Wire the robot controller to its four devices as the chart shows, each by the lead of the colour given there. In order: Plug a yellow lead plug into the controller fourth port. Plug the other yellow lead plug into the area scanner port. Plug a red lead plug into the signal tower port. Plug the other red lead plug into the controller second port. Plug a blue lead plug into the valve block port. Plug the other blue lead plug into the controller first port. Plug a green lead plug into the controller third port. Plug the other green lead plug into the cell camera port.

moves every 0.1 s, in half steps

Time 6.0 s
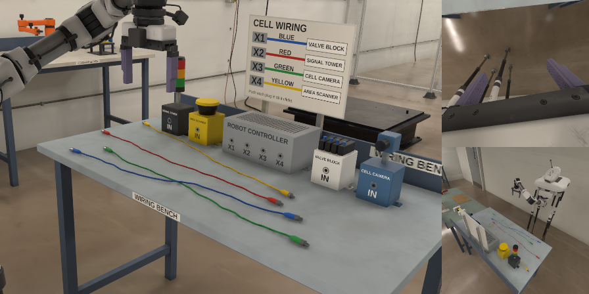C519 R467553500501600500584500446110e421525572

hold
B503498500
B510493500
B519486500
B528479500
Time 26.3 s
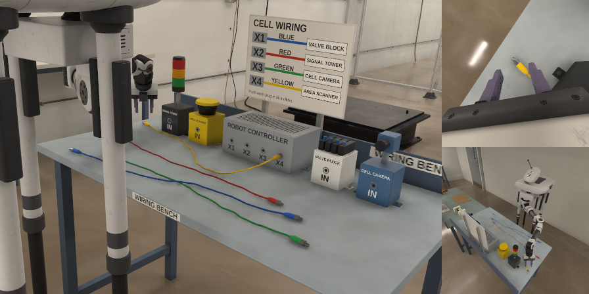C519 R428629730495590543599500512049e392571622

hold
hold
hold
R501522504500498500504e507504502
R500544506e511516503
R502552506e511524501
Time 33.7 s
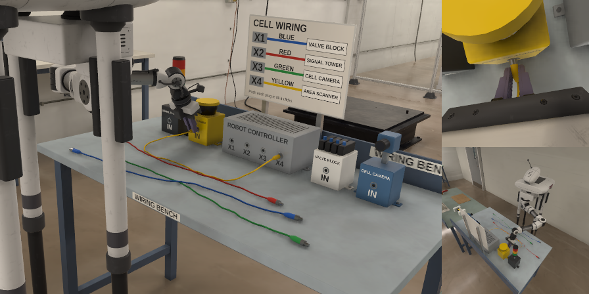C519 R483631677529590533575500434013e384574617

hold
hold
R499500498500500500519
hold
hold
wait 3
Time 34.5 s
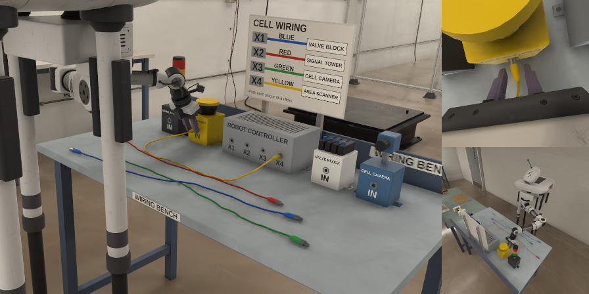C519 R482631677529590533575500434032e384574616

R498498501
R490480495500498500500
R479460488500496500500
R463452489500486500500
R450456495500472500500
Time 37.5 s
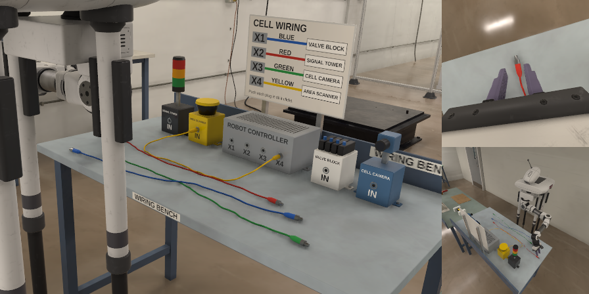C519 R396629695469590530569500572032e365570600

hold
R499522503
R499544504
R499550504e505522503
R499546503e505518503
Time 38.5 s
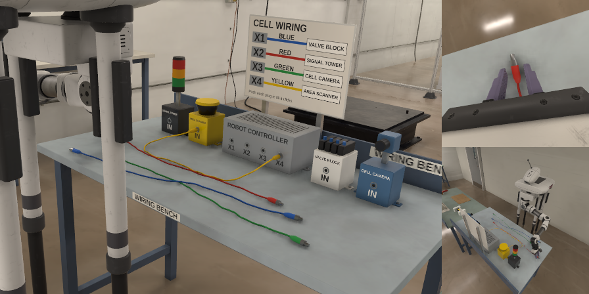C519 R396642695469590530569500572032e366577601

R500500500500498500500
hold
R500500500
R500500500500500500468
hold
R500500500
hold
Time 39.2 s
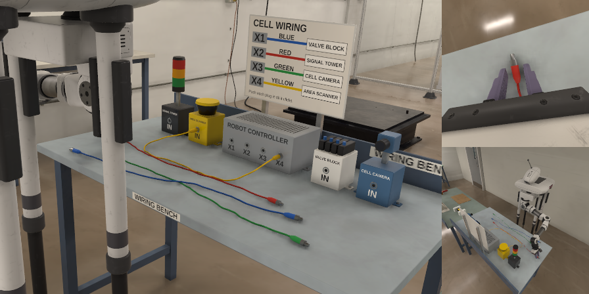C519 R396643695468590530569500572023e366577601

hold
hold
R500496500
R500478500500504500500
R500456500502510499500
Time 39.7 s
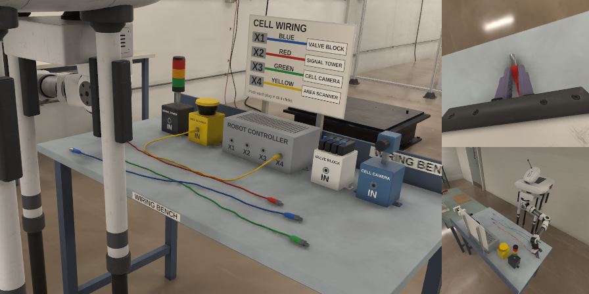C519 R396641695469590530570500572013e366576601

R503448501502522499500
R509450501500532500500
R515454502500536500500e485470486
R521458502500538500500e488468489
R530460501500538500500
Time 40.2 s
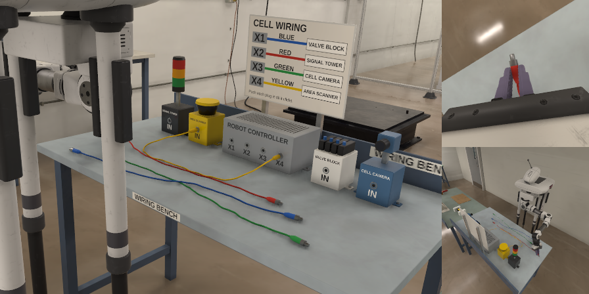C519 R399627696479590538587500549013e362569597

R537466499500536500500
R546476498500536500500
R549484497500538500500
R551490496500538500500
R551496496500536500500e503498503
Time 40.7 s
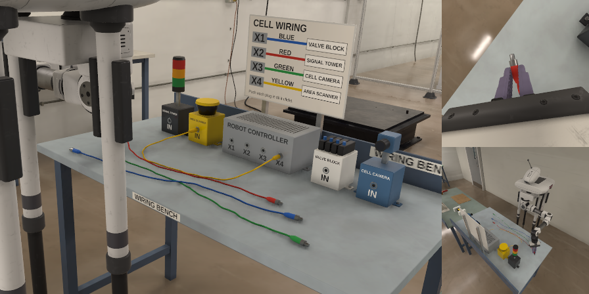C519 R411621695493590543599501516013e361567596

R553498496499536498500e504496505
R553500496499538498500
R553500496500538500500
R553500496500536500500
R551502496500536500500
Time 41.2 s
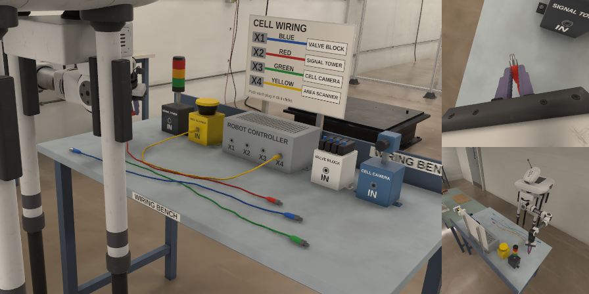C519 R426621694508590542598500481013e363568598

R552504498501538497500
R551508503501538497500e513506515
R549514503500536500500
R545520509500536500500
R540526513500536500500
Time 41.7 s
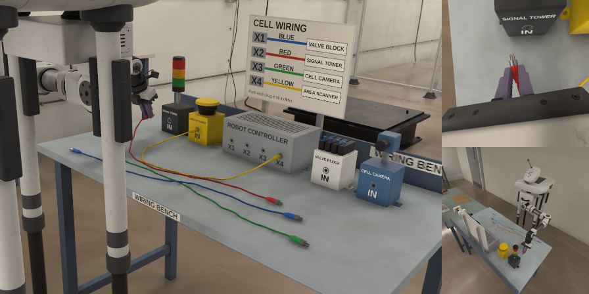C519 R440624694523590537585500448013e367571603

R533528517500528500500
R526528517500520500500
R514518510502512499500
hold
hold
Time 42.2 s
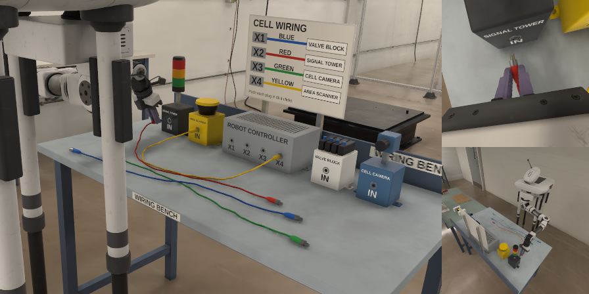C519 R445630698529590533575500434013e371576606

hold
R511502501
R520504504
R523504505
R519504507e516492516
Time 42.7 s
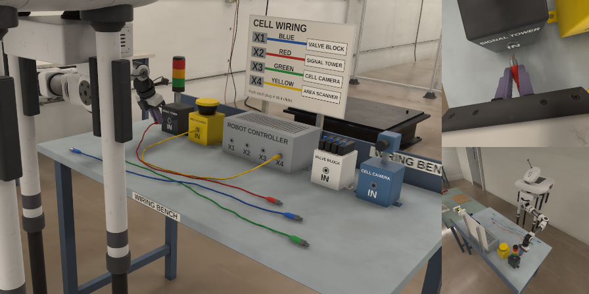C519 R448630698529590533575500434013e373576608

R516502510e515494514
R512500511e515496514
R509500510e512498511
R509500510500500500500e511502509
R507498510
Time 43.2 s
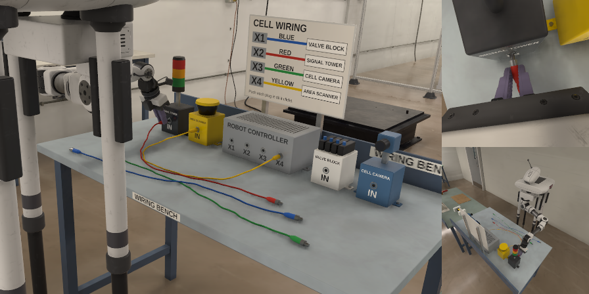C519 R452631701529590533575500434013e376575611

R507500510
R508498512
R511498513
R511498515
R512500517
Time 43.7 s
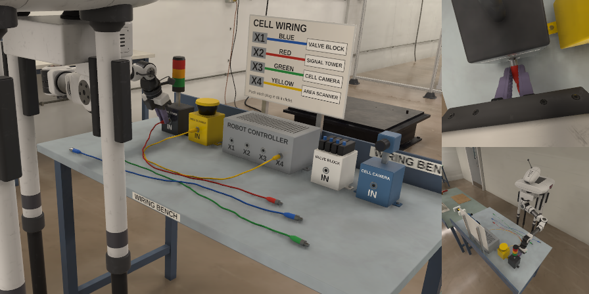C519 R453631702528591531575500434013e379575613

hold
R507500510
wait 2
R501500504
R497500499
R497498497
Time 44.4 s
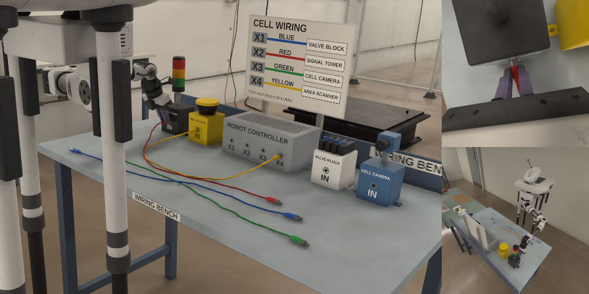C519 R454631703528590533575500434013e379575613

R497498497
hold
hold
R500498500
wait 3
R497500499500500500519
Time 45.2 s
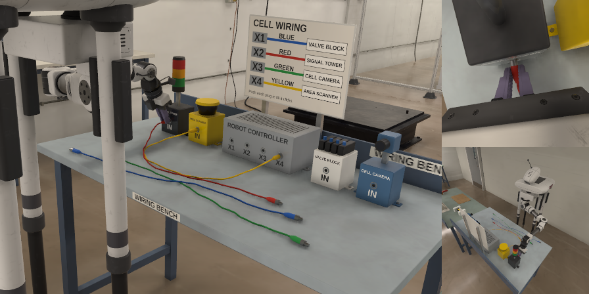C519 R454631703529590533575500434013e379576613

hold
hold
hold
hold
R502500499
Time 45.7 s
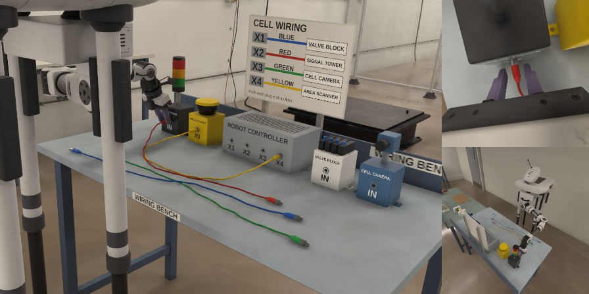C519 R453631703529590533575500434032e379576613

R499490496
R491470486
R492454469500506500500
R507450448500516500500
R524458430500522500500e473476479
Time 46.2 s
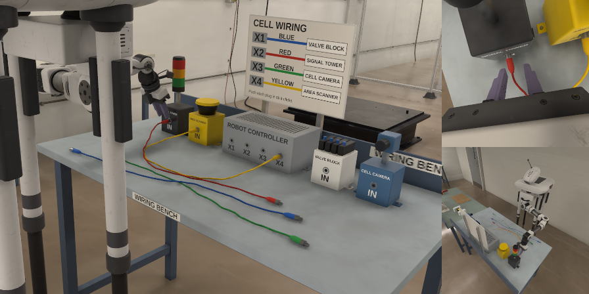C519 R453622696530590531572500430032e374573609

R547476416500526500500
R562494409498528501500
R566500408498528501500e497502497
R566502408500528500500e500498500
R566502408500530500500e506502505
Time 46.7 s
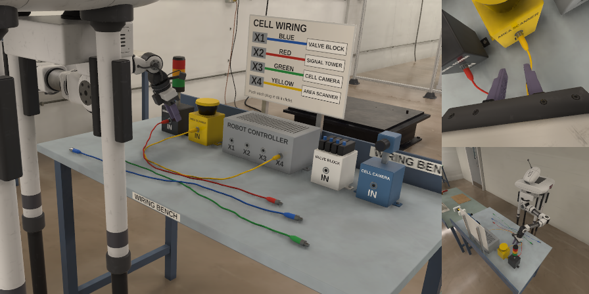C519 R468619672537590523552501415032e371571607

R566500408497530499500e511506509
R566500408497528499500e514504510
R566500408500528500500e517500515
R566500408500530500500e523498520
R565502406498528501500
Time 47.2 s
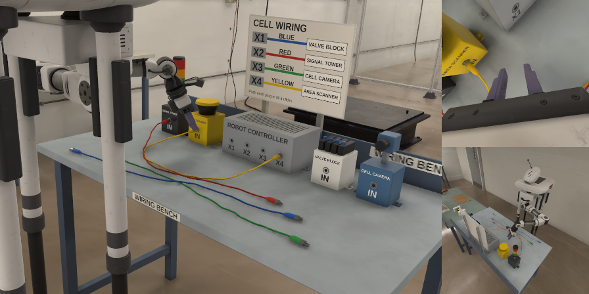C519 R486619646542590512527501404032e375571610

R564500409498528501500
R564500409499528498500e543502529
R564500409499528498500e545502530
R563500407500528500500e553500534
R564500409500530500500e559500536
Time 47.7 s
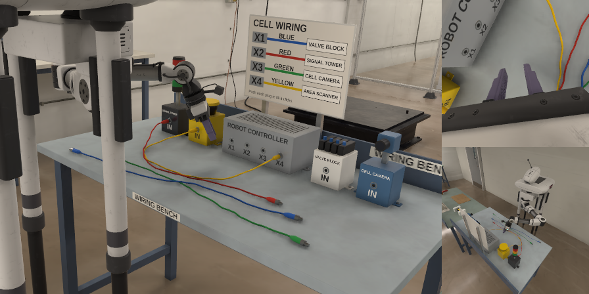C519 R504619621543590501500500400032e387572619

R564500409500530500500e572502536
R564500409500528500500e576502535
R564500409499528498500e583498531
R564500409497528499500e587498529
R563500407498528501500
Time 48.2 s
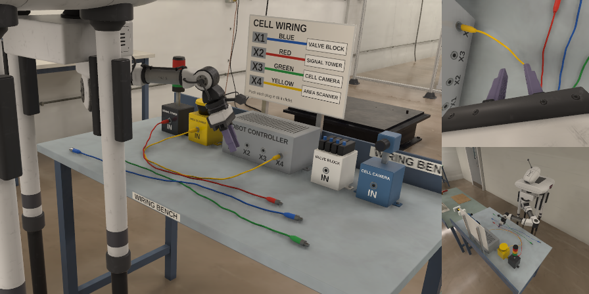C519 R521619595542590488473500404032e409571628

R562500409500528500500
R562504409500528500500
R562510409500528500500e609506506
R558518412499528498500e601504500
R555526422499526498500
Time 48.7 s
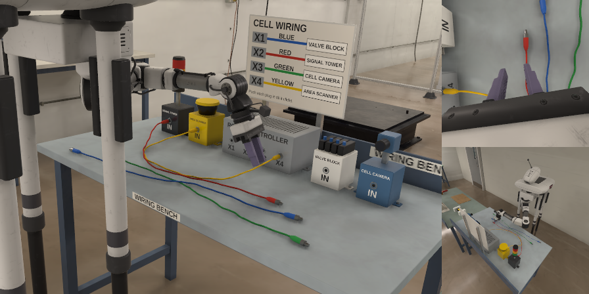C519 R538622570537590478449500414032e438572631

R546530433500522500500
R537532444500518500500
R525528461499514498500
R511514482
hold
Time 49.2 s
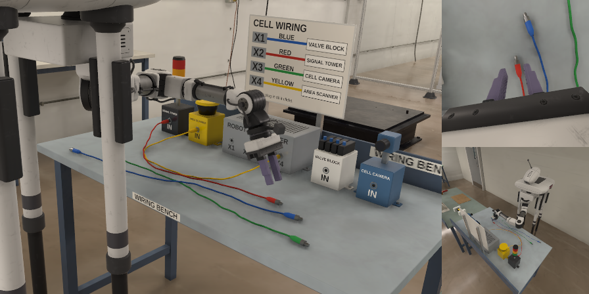C519 R547629557533590472436500423032e453577628

hold
hold
R501522497
R501544496e505518494
R501550496e503520495
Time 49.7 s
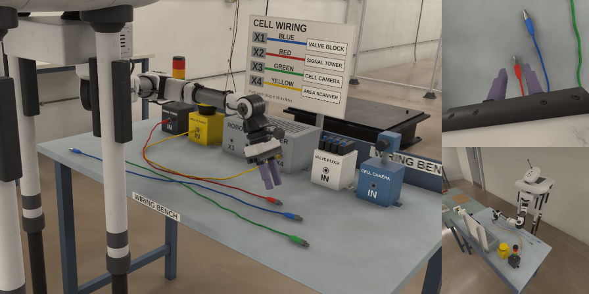C519 R547633557534590472436500423032e454579628

R499546498500498500500e499522496
R499538498e499520496
R500530500e501516496
R500516500e499508498
hold
